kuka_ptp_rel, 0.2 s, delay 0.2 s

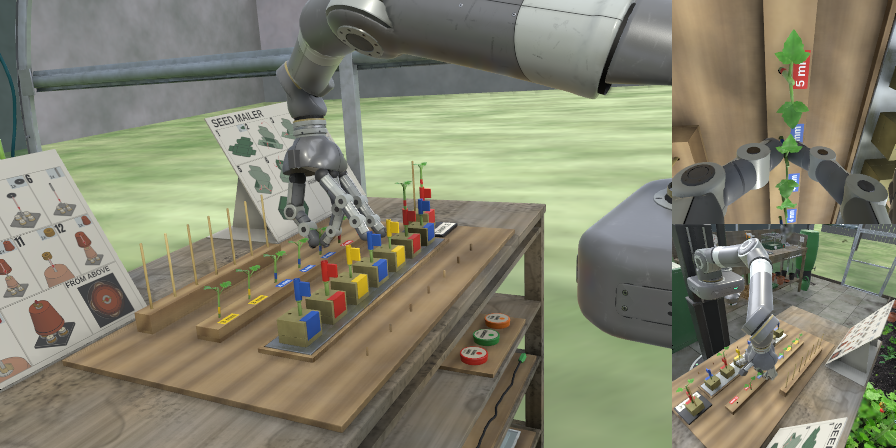R joints -10 71 -57 60 25 103 101, 713 -143 65, -13 16 -98, -98 -14 11, 0, tips 0 -12 176, 30 110 169, 0 11 178, -30 111 167. Torso joints 813. Camera -17 679 381, 62 -74 -26, -78 -62 -8

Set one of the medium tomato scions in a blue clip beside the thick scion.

PTP_REL {A1 0.01, A2 -0.36, A3 -0.08, A4 -0.12, A5 -0.47, A6 0.49, A7 -0.08}
GRIP(0.5)
